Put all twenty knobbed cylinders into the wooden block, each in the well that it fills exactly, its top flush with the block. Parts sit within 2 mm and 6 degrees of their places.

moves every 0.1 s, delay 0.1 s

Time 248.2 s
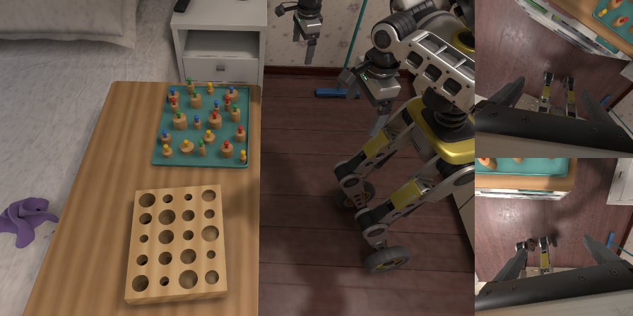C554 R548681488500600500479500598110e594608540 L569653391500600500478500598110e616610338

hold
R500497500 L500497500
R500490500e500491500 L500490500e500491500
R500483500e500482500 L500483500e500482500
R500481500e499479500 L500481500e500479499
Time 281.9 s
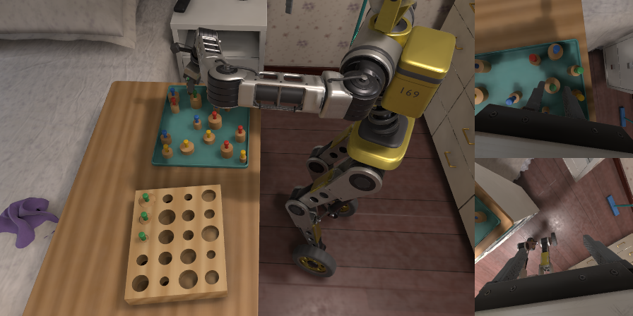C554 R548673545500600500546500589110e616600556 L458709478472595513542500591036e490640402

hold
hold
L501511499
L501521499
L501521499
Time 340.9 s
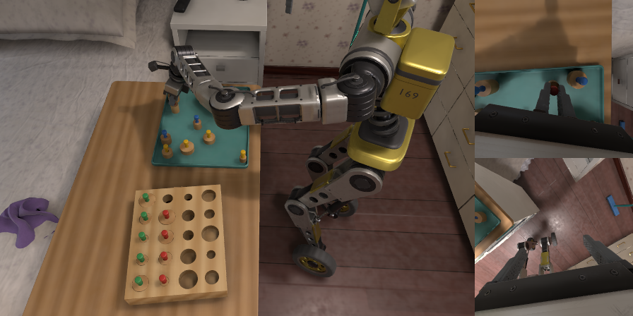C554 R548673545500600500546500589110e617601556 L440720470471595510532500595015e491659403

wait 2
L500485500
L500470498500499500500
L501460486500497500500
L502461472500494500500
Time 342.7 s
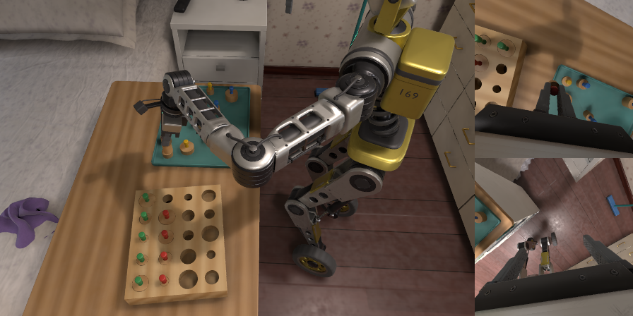C554 R547673545500600500546500589110e617601556 L444699406469595495484500599015e506649352

L504501443499488500500
L504503446499488500500
L503508455500490500500
L502512466500493499500
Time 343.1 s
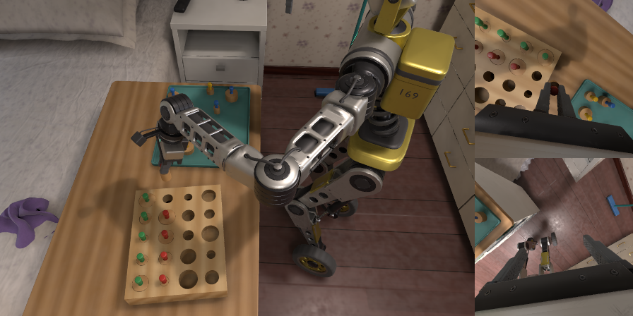C554 R548673545500600500546500589110e617601556 L446699382470595489466500594015e516647341

L501511481500496500500
L501508494
L501504500
hold
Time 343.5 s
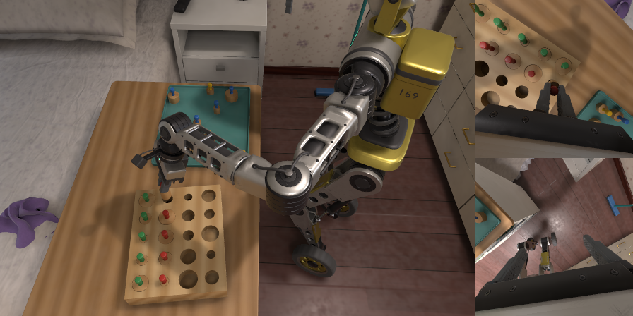C554 R548673545500600500546500589110e617601556 L446704373471595488459500591015e520647337

hold
L500506500499500499500
L501511500
L500512500
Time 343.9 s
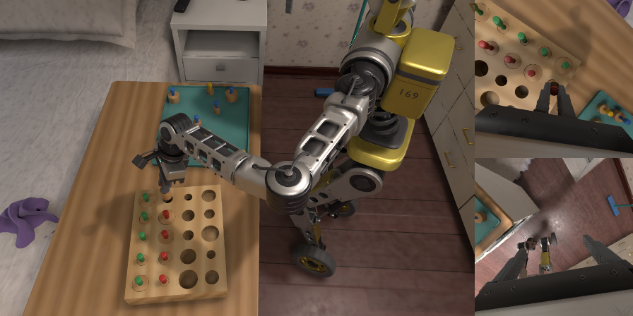C554 R548673545500600500546500589110e617601556 L446705373472595487459500591015e520647338

L500511500
L500513500
L500516500
L500516500
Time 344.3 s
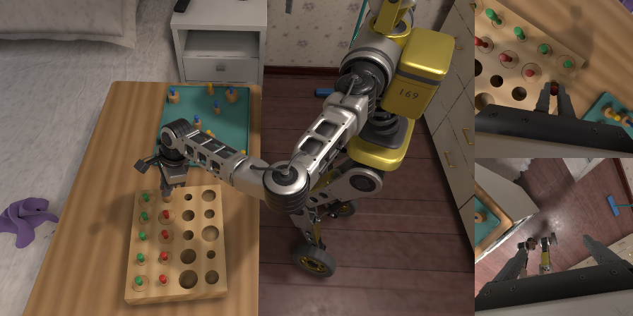C554 R548673545500600500546500589110e617601556 L446710373472595487459501591015e520648338

L500514500
L501511500
L500507500
hold
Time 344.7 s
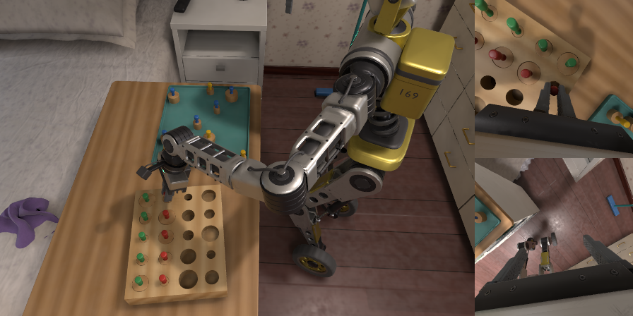C554 R547673545500600500546500589110e617601556 L446716373472595487459501591015e519649339

L500502500
hold
hold
L501502500500500500522
hold
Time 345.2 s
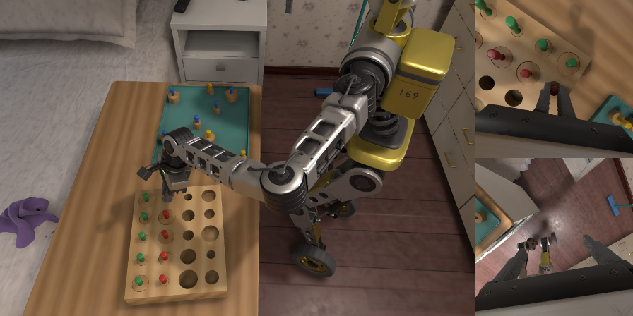C554 R548673545500600500546500589110e617601556 L446716373472595487459501591017e519649339

hold
hold
L500493501
L500481503500501500500
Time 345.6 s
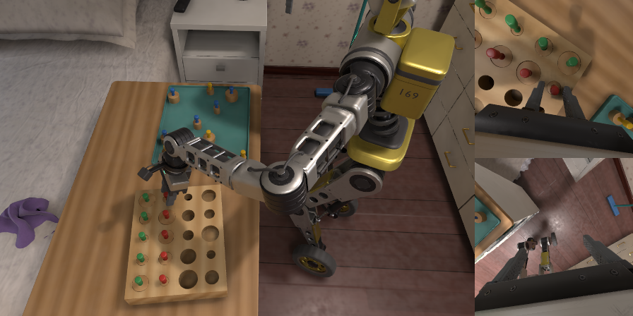C554 R548673545500600500546500589110e617601556 L447717373472595487459501591037e519649339

L504477515500504500500
L510484534500509500500
L515493548500513500500e489498507
L516497552500514500500
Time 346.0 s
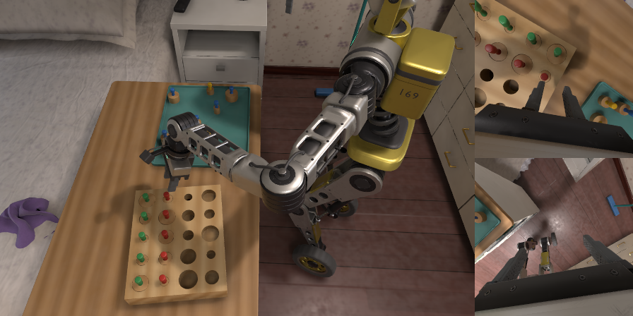C554 R548673545500600500546500589110e617601556 L450709382471595489468501595037e518649339

L516499551500514500500
L517501552500514499500
L516500552500514500500
L516500552501514500500
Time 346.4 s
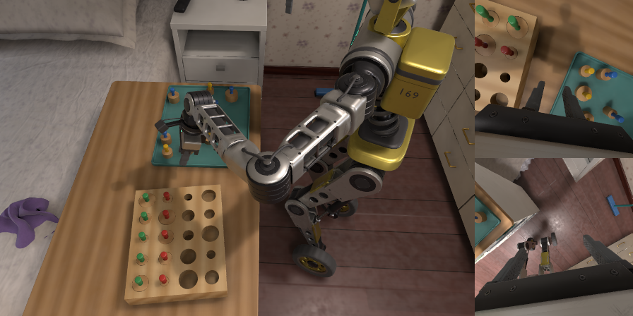C554 R548673545500600500546500589110e617600556 L457709405469595495488501599037e512649345

L517500552501513500500
L517500552500514500500
L516500552500514500500
L516500552500514500500e480502532
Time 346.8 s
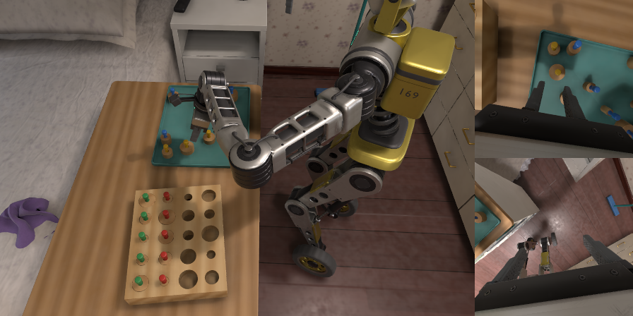C554 R548673545500600500546500589110e617600556 L464709426469595502509501600037e503652355

L516500552501514499500e481501536
L517500551501514499500
L517501551501513500500
L517501552500514500500
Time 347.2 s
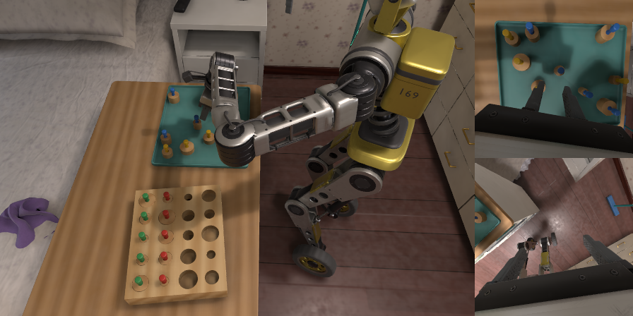C554 R547673545500600500546500589110e617601556 L471709448471595509529500596037e495653370

L515504547500513500500
L513508538500510500500
L509510525501507500500
L504509511
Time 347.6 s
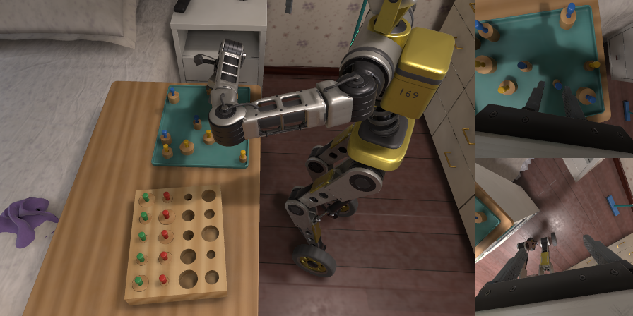C554 R548673545500600500546500589110e617601556 L477711467472595513544501590037e491655386

L500506502
hold
L500501500
hold
hold
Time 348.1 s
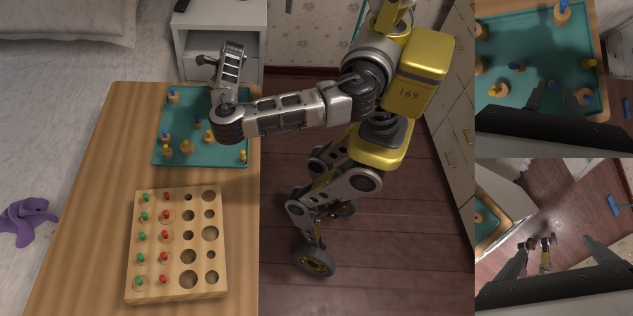C554 R548673545500600500546500589110e617601556 L477714468473595514546500589037e491657388

hold
L500510501
L499520502
L499520502
L500513501
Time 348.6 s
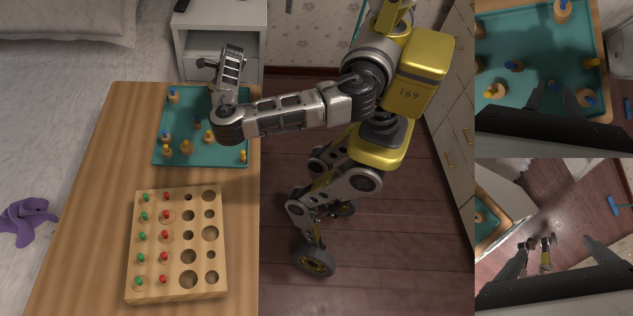C554 R548673545500600500546500589110e617601556 L477718469473595514546500589037e491659389

L500507500
hold
L500500500
hold
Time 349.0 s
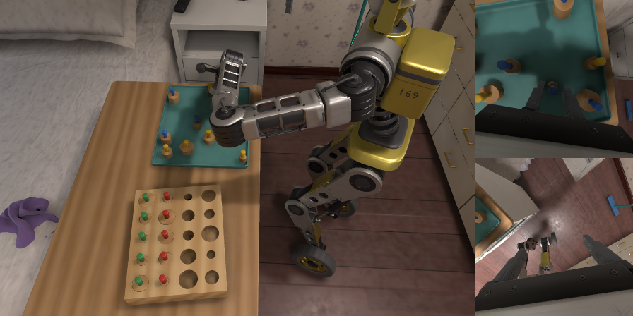C554 R547673545500600500546500589110e617601556 L477721469473595514546500589037e492660389

L500499500500500500464
L500500500
hold
hold
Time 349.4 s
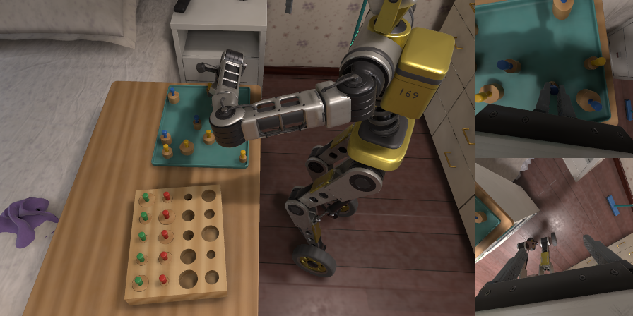C554 R548673545500600500546500589110e617601556 L477721469473595515546500589015e492660389

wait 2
L500486500
L500471498
L497461487500496500500
L495461473499492500500
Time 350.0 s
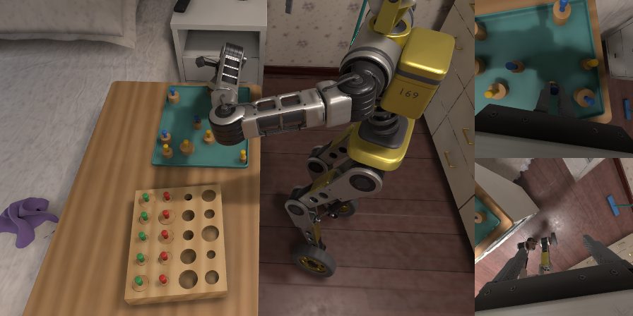C554 R548673545500600500546500589110e617601556 L477713468472595514545500589015e491658389

L492470459499489500500
L491480451500487500500
L491489446500485500500
L490494445500485500500
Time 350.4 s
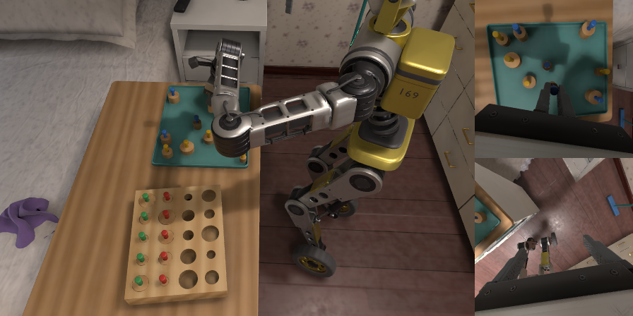C554 R547673545500600500546500589110e617601556 L474702450470595510529500596015e493651375

L490498445499485500500
L491500445499485500500
L491500445500485500500
L490500445500485500500
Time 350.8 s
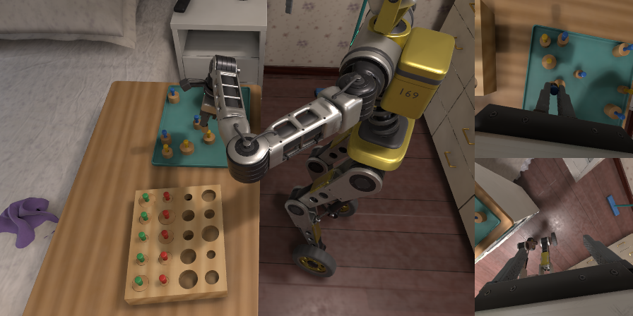C554 R547673545500600500546500589110e617601556 L470701427469595502507500600015e502650357

L490500445500484499500
L491500444500484499500
L491500444500485500500
L491500445499485500500
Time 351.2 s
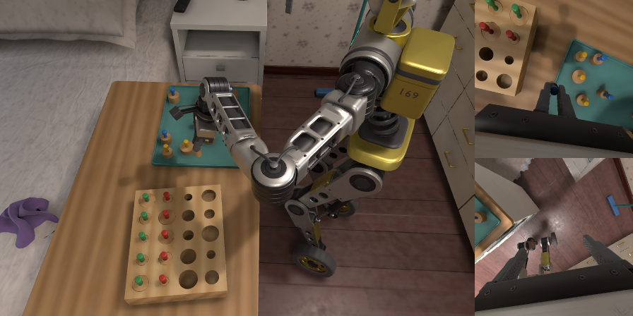C554 R547673545500600500546500589110e617601556 L466701403470595496484499599015e514648343

L491501445499485500500
L491503447500485500500
L493508456500488501500
L495512467499491500500
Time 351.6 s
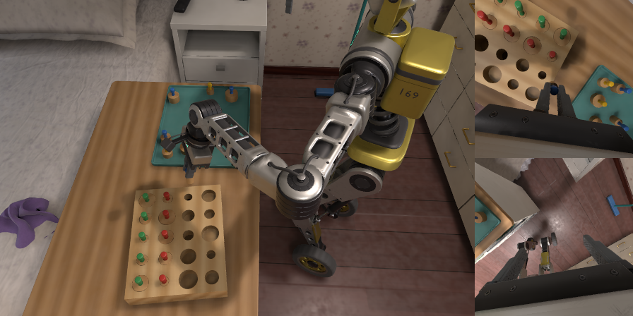C554 R548673545500600500546500589110e617601556 L462702380471595489463499593015e525646334

L497511482499495500500
L498507494
L500504500
L500502501
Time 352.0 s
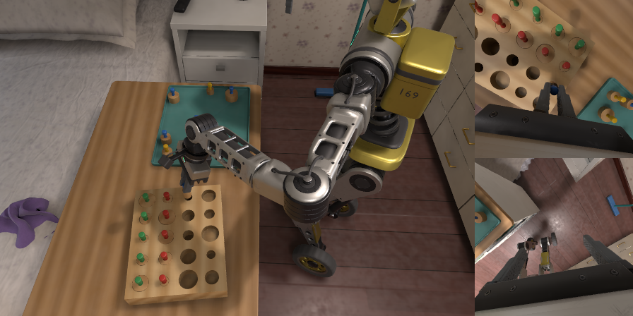C554 R548673545500600500546500589110e617601556 L461706374472595487458500591015e529645332

hold
hold
L501504501501500501500
L501508502502500501500
L501510501502500501500
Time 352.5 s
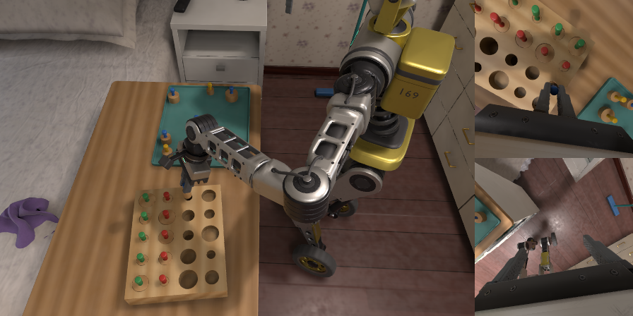C554 R548673545500600500546500589110e617601556 L461707374471595487458499591015e529645332

L500511500
L500515500
L500520501
L500516501
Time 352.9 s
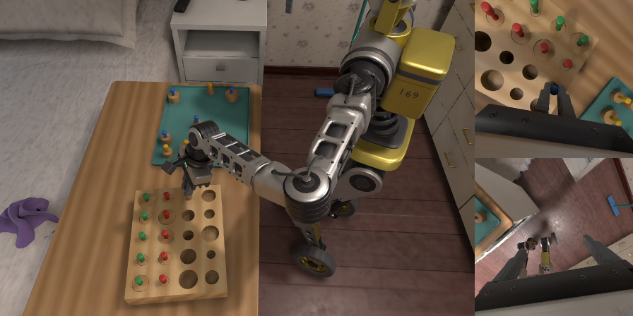C554 R548673545500600500546500589110e617601556 L461712374470595489458497591015e529645332

L500509500
hold
hold
L500502501
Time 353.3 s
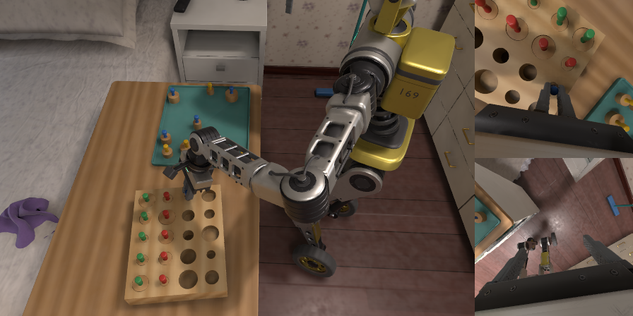C554 R548673545500600500546500589110e617601556 L461716374470595489458497591015e528646333

hold
L500502501500500500522
hold
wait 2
L500497500
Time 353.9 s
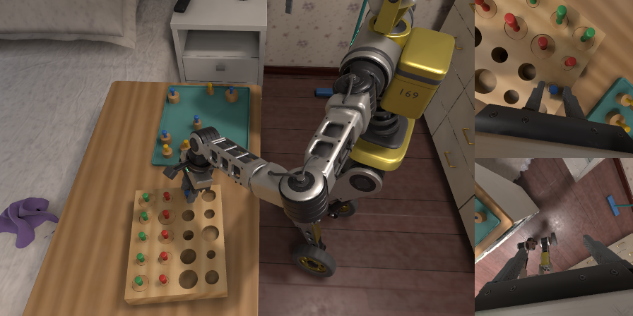C554 R547673545500600500546500589110e617601556 L461717375470595489458498591037e528646333

L501487502500501500500
L502477508500503500500
L506479526500507500500
L510488544500512500500
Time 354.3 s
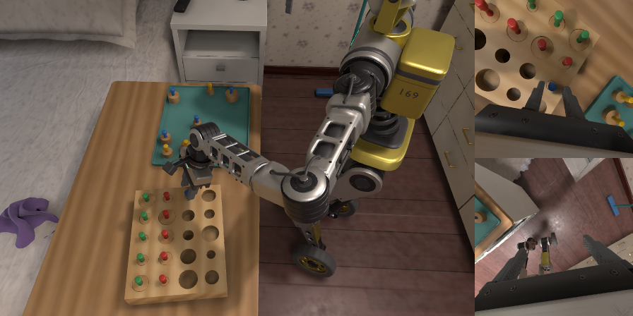C554 R547673545500600500546500589110e617601556 L461712376470595489460497591037e528645332

L513496554500515499500
L514499555499515500500e474506517
L514501554499515500500e472505520
L513500555500515500500e471505524
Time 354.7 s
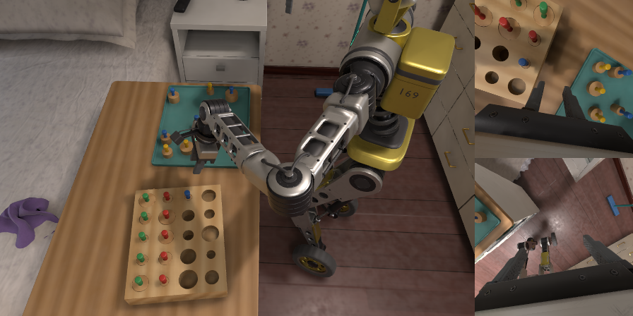C554 R547673545500600500546500589110e617600556 L466708397469595495478498598037e520648338

L513500555500516500500e471506527
L514500555500516500500e471506531
L514500554500515499500e472505533
L514500554500515499500
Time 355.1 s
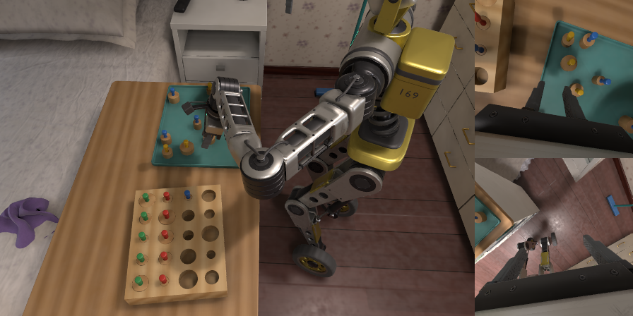C554 R548673545500600500546500589110e617601556 L472708420468595502501499600037e508650349

L514500555500515500500
L514500555500516500500
L514500555500516500500
L514500554500515500500
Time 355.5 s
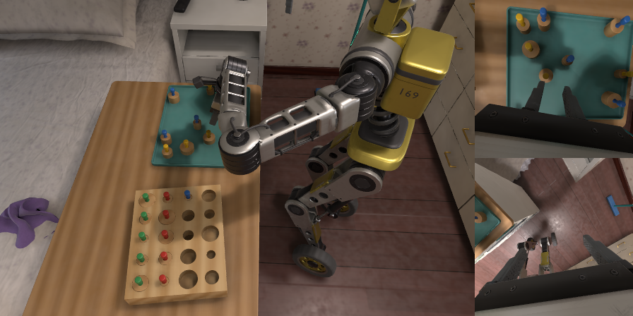C554 R548673545500600500546500589110e617600556 L478708443470595508524499597037e497653367

L515500554500515500500
L515500554500515500500
L514501554500516500500
L514502553500515500500
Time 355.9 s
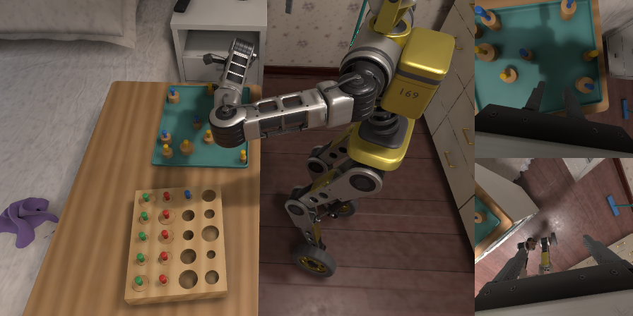C554 R548673545500600500546500589110e617600556 L485708466472595514545500590037e491654387

L512507545500513500500
L509511534501510500500
L505511518
L502507507
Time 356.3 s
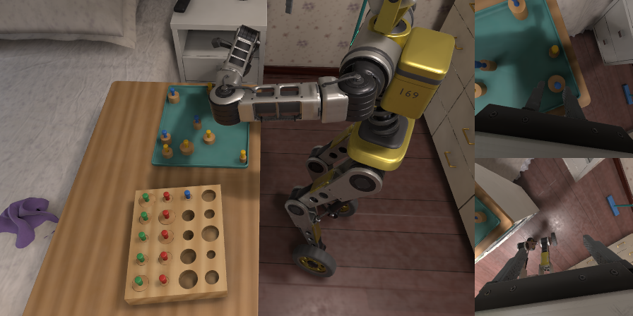C554 R548673545500600500546500589110e617600556 L490711485476595518561500579037e491656404

L500504501
L500502499500501500500
hold
L500500500
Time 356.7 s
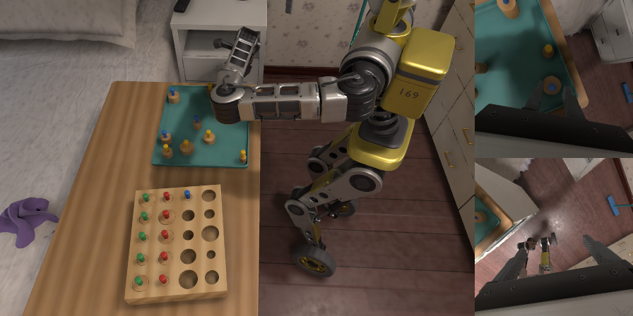C554 R548673545500600500546500589110e617601556 L490713487476595519562500578037e491657405

hold
hold
L500510500
L500520499
L500520499
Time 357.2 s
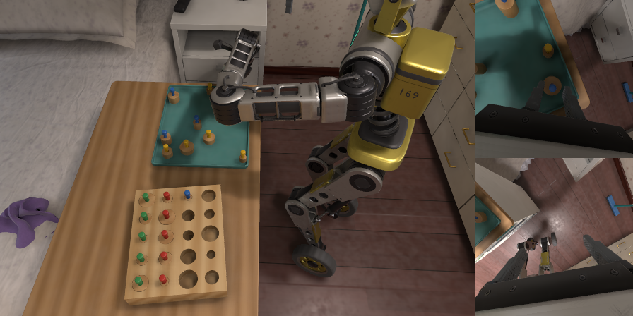C554 R548673545500600500546500589110e617601556 L490716487476595519562500578037e491658405

L500512500
L500506500
L500503500
hold
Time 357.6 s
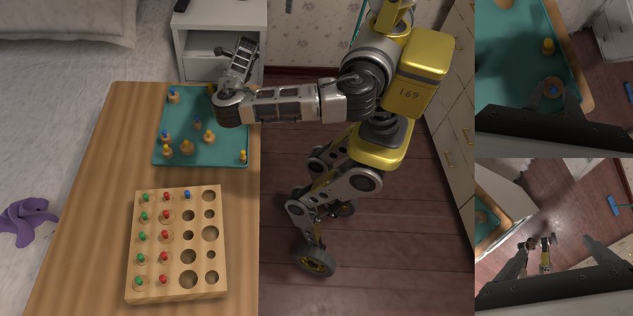C554 R548673545500600500546500589110e617601556 L490721487476595519562500578037e492661405

hold
L500499500500500501464
hold
L500500500
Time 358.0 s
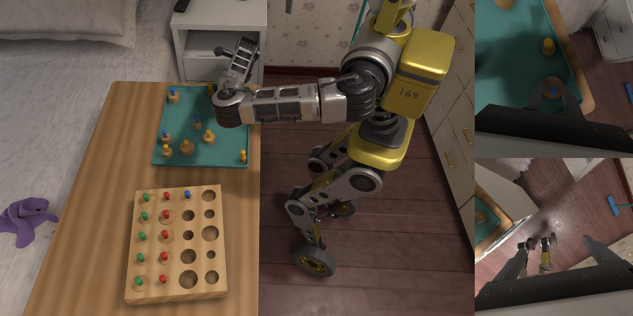C554 R548673545500600500546500589110e617601556 L490721487475595519562500578019e492661405

hold
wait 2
L500485500
L500470497500499499500
L497461485500496500500
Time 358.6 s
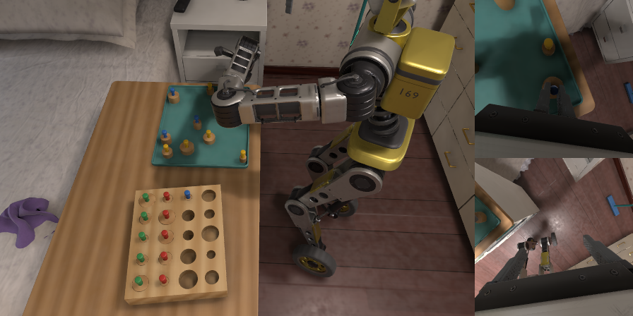C554 R547673545500600500546500589110e617601556 L490719487475595519562500578015e492660405

L495462471500492500500
L493470458500488500500
L492481449500486500500
L492490444499486500500
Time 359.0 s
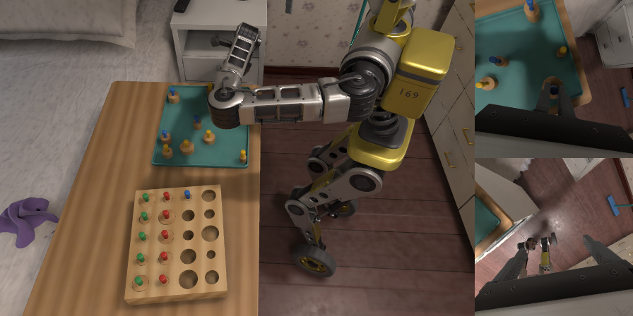C554 R548673545500600500546500589110e617601556 L488704476474595517554500584015e490652395

L492495443499485499500
L491498443500485499500
L491500443500485500500
L492500443499485500500
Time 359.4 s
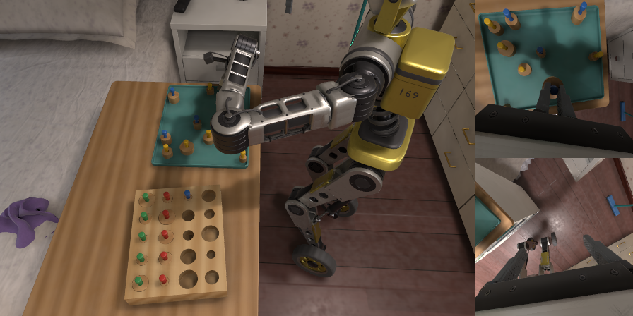C554 R548673545500600500546500589110e617601556 L485701452471595511535499594015e494651374

L492500443499484500500
L492500443500484500500
L492501443500485500500
L492500443499485500500
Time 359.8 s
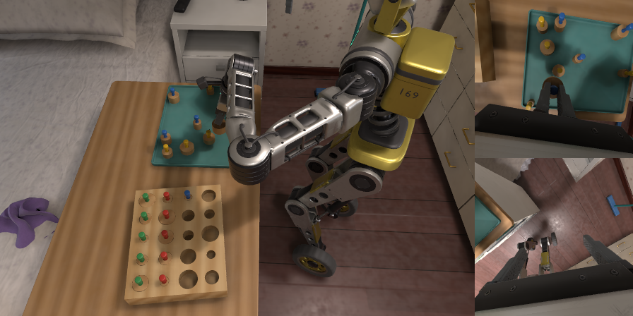C554 R547673545500600500546500589110e617601556 L481701428469595504512499599015e504649354

L492500443499485500500
L492500443500485500500
L492500443500485500500
L492500443500485500500
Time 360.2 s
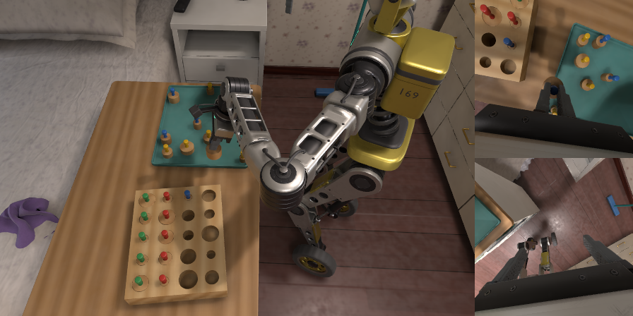C554 R547673545500600500546500589110e617601556 L478701404469595497490500600015e520647338

L492500443499485500500
L492500443499485500500e533497484
L492500443500485500500e531498487
L493499443500485500500e528499490
